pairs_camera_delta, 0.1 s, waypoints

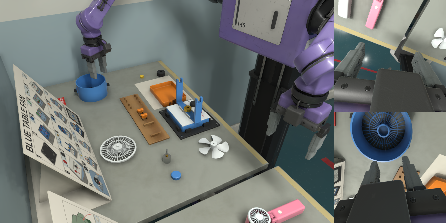R -278 -159 1106, 0 80 61, 53 -52 67, 46. L 298 71 662, 0 79 61, -63 -47 61, 94. Base. Camera 668, 0 -79 -61

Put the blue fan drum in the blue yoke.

R: position x=-39 y=-2 z=+21 rotation rx=+0.0 ry=+3.3 rz=+3.1 | L: position x=-1 y=+0 z=+0 rotation rx=+0.0 ry=+0.4 rz=+0.2 | base forward=+0 left=+0 turn_left=+0.0
